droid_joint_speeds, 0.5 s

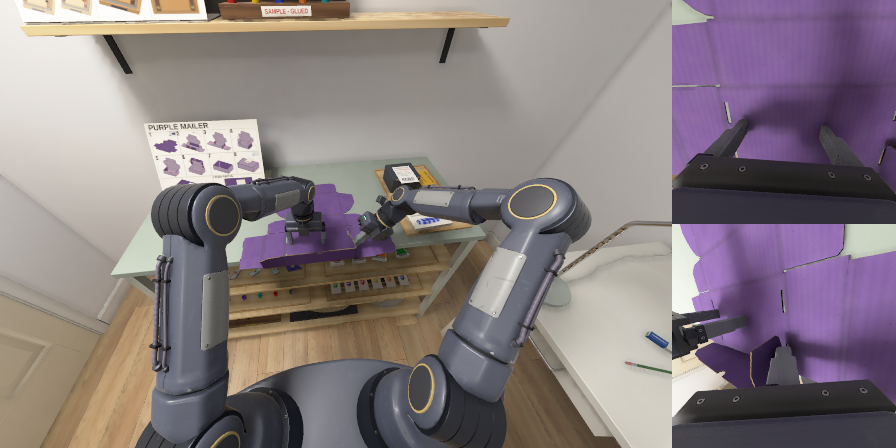R joints 24 41 25 92 2 51 -6, 507 -136 869, 1 61 -79, 0 -79 -61, 0. L joints -24 54 -6 73 -16 60 24, 548 28 855, 0 0 -100, -9 -100 0, 100. Torso joints 457. Base. Camera 50 -11 1470, 67 -8 -73, -12 -99 0

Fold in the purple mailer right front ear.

[-0.24, 0.08, -0.05, -0.02, -0.06, 0.14, 0.21, 1.00, 0.00, 0.00, 0.00, 0.00, 0.00, 0.00, 0.00, 0.09, 0.000, 0.000, 0.000, 0.000]
